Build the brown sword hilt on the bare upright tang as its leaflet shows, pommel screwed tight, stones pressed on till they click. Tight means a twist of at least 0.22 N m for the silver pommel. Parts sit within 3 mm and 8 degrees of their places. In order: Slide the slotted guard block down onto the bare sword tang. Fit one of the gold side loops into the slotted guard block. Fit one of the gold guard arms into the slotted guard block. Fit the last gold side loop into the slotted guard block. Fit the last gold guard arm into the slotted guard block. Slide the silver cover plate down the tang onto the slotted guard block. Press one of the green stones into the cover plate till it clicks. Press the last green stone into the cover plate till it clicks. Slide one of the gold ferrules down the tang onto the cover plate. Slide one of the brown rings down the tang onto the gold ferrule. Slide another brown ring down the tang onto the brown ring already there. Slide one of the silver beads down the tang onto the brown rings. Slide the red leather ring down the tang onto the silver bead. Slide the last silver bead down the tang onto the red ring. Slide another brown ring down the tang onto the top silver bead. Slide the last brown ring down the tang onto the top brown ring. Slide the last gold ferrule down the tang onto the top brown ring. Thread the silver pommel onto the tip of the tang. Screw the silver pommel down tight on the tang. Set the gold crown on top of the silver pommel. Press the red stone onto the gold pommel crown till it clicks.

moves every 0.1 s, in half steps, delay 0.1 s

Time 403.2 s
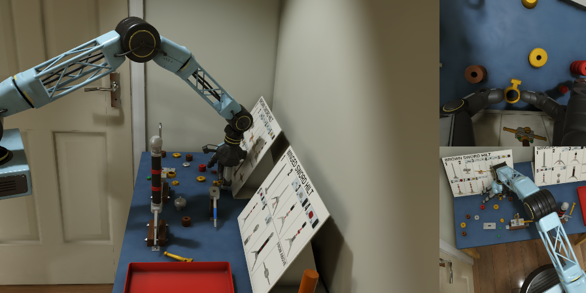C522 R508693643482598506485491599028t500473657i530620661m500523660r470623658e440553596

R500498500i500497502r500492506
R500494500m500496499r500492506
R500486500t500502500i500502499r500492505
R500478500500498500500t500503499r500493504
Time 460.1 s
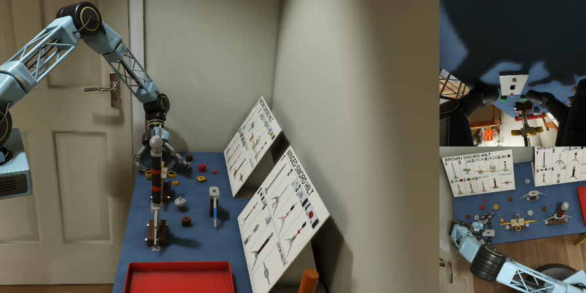C522 R446691662508579439599486494050t500462660i530625657m500536662r470623659e382550653

R505504516512502505500
R505510512512502503500
R502510508
hold
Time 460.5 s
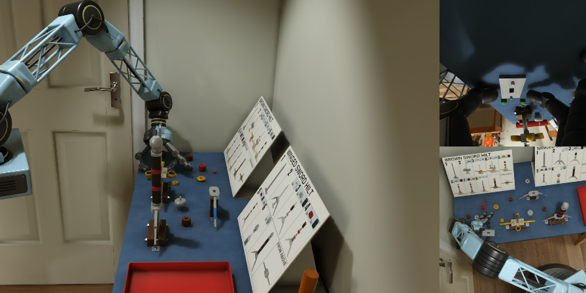C522 R446692665504584446599490492052t500461659i530625657m500536662r470623659e385548651

R500508502t500499502
hold
Rt500502500m500498498r500502498
Rt500505499m500495498
Rt500505499
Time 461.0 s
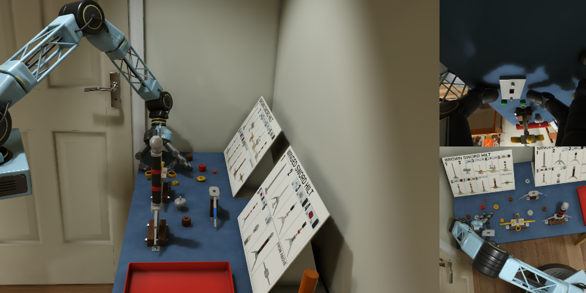C522 R446692666504584446599490492051t500462659i530625657m500536662r470623659e385547650

Rm500496499
Rm500495499
Rt500502500m500495499
Rt500504500m500495500
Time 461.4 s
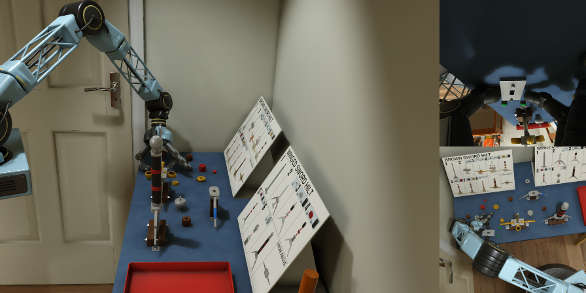C522 R446692666504584446599490492040t500466657i530625657m500530660r470622659e385548651

Rt500506500m500495500
R502502498500500500500m500495500
Rt500499501m500499500
Rt500500499i500499501m500496498r500502498
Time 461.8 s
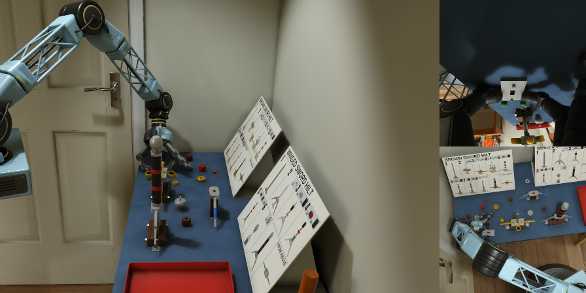C522 R446692666504584447599490492034t500469658i530625657m500527661r470622659e385548651

Rt500502499i500495504m500493497r500498502
Rt500503499i500491508m500493497r500493505
Rt500504499m500492497r500491507
Ri500492506r500492506
R500496498i500492506r500496503
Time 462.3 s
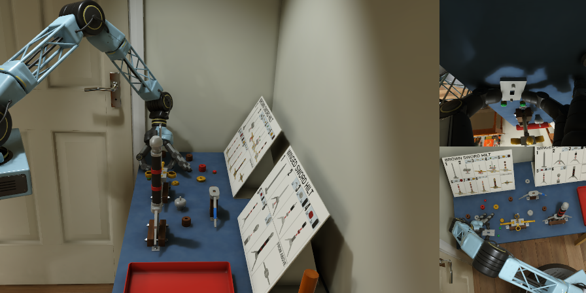C522 R447692666504585447599490492034t500469657i530620661m500526660r470614666e385548651

R498490498i500492506r500499501
R498478498t500505499i500492506
R500464498i500492505r500499500
R504436494500498500500t500503499i500493505m500495498r500499500
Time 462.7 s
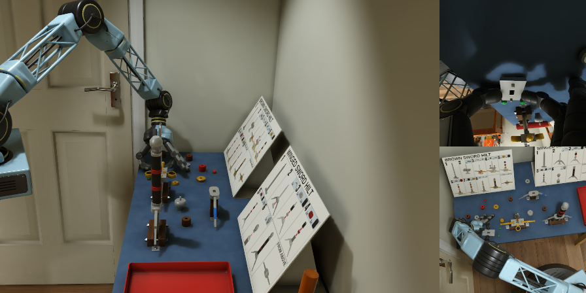C522 R446690666505584447599490492034t500469658i530612667m500526660r470609670e384546650

R503412486t500502499i500497502m500496499r500502498
R505386476500496500500r500501499
R506370468498496502500i500505496r500499500
R506362464498494502500t500503499i500504497m500495498
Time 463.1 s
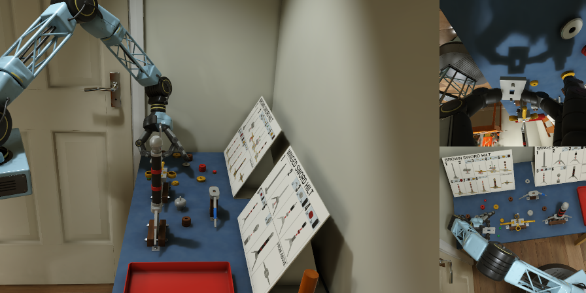C522 R447673663506585447599489494034t500469658i530607671m500526660r470609669e381534643

R506362460498494500500i500501499r500496502
R507364451498494500500t500504498i500496503m500494497r500495503
R509366443498494500500i500493504m500493497r500493504
R512376429498494502500t500505498r500492504
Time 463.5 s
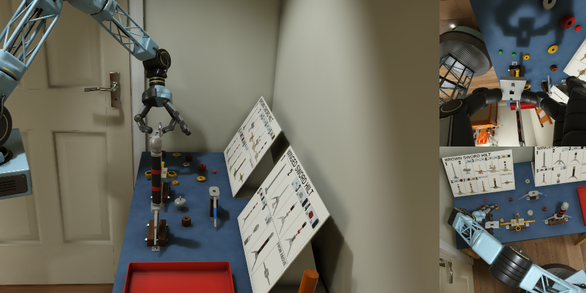C522 R448648656508585447599489498034t500469658i530610669m500526660r470606671e374515628

R513388417498494502500
R518412405498494500500i500495502r500495502
R522438395496494500500i500494503
R524470396496494500500
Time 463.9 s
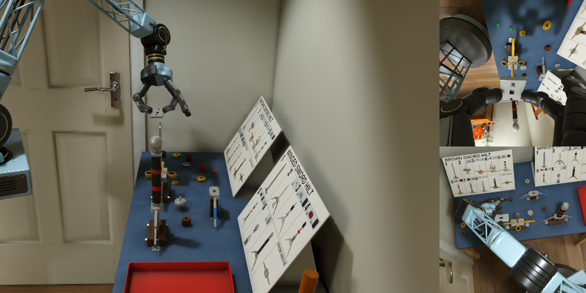C522 R451621638510585448599490503033t500469658i530602673m500526660r470597675e368501610

R523492410498496500500i500495502r500498501
R518506437498496500500
R512510461
R505508484t500504498
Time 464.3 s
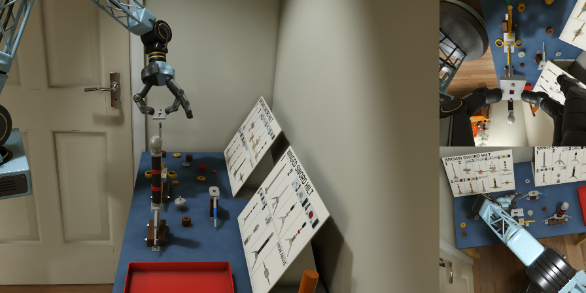C522 R455618619512584448599490507033t500469658i530595676m500526660r470595676e367496600

Rt500503499i500502499m500495498r500502499
Rt500502499i500507497m500496498r500507497
Ri500510495r500510495
Ri500510495r500510495
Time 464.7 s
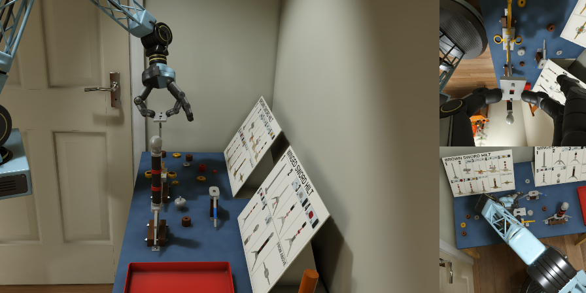C522 R456619617512584447599490507034t500469658i530597675m500526660r470596675e367496600

R500504502502498502500i500507496r500508496
R498508502502498504500
R498510502502498506500i500503498m500497499r500504498
R498510504502498506500
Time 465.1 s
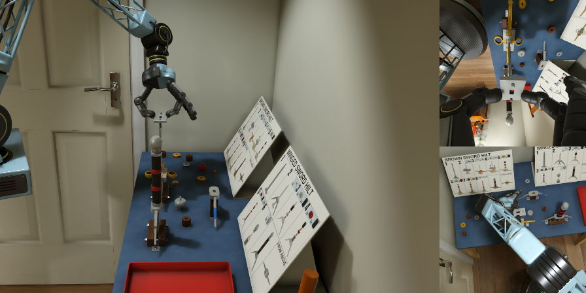C522 R456619618512585448599491508034t500469658i530606670m500526660r470607670e368496600

R500510502502498504500
R500510500500498502500
R500508500
R500508500
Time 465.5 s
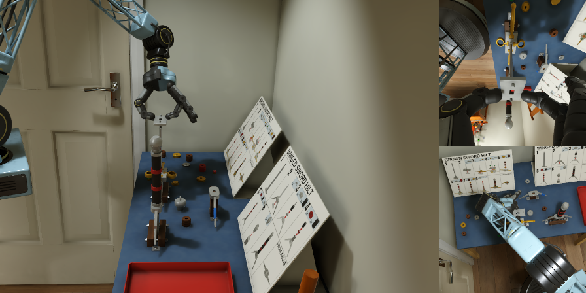C522 R455622618510585449599494510034t500469658i530608669m500526660r470609669e369496601

R500510500
R500512500
R500518500
R500524500
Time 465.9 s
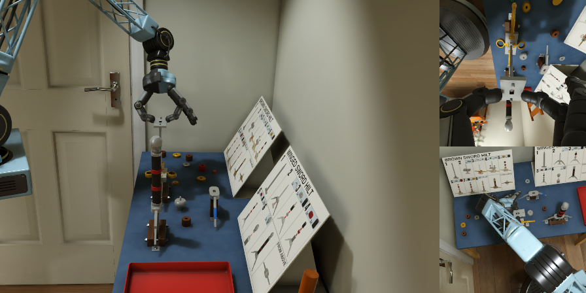C522 R455624618510585449599495510034t500469658i530608669m500526660r470609669e370497602

R500536500
R500544500
R500548498
R500546498i500501500r500501499
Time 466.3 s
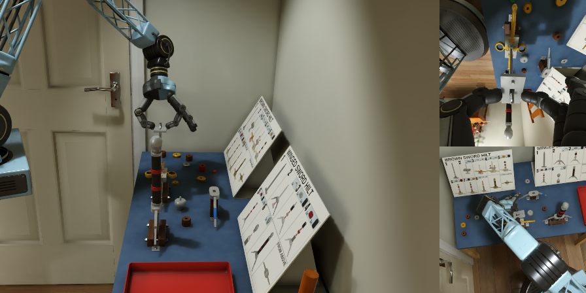C522 R455630618510585449599495510034t500469658i530608669m500526660r470609669e372499605

R500546500
R500548500t500503499i500499500m500496498r500500499
R500548500t500502499i500499500m500497499r500499500
R500546500t500503499m500496498
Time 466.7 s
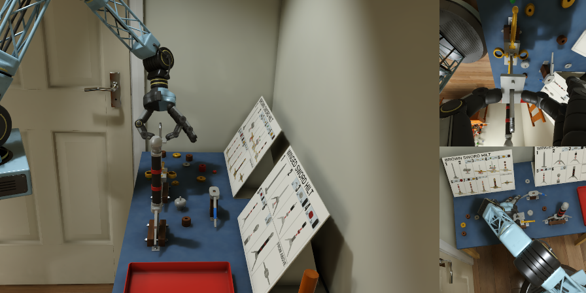C522 R456641618510585449599495510034t500469658i530609669m500526660r470610668e375503610

R498548500t500502499m500497499
R498548500i500501500
R500548498r500501500
R500546500t500503499m500496498r500500501
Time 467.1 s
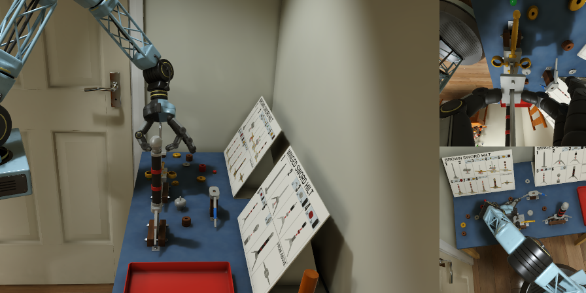C522 R455651618509585449599495510034t500469658i530609669m500526660r470609669e379508615

R500548500i500499501
R500544500t500502499i500499500m500497499r500499501
R500536498m500496499r500500499
R500524500r500501499
